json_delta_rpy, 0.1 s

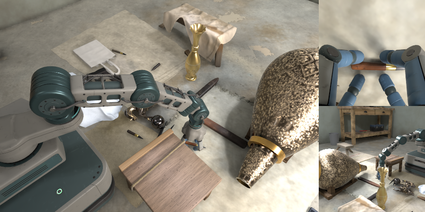R 647 -260 22, 0 0 -100, -21 -98 0, 44, tips 0 -31 157, 31 0 158, 0 31 158, -31 0 157. Camera 143 -580 1008, 43 47 -77, 74 -68 0

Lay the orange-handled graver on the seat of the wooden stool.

{"arm": {"position": {"x": 0.6, "y": 0.6, "z": -1.0}}}
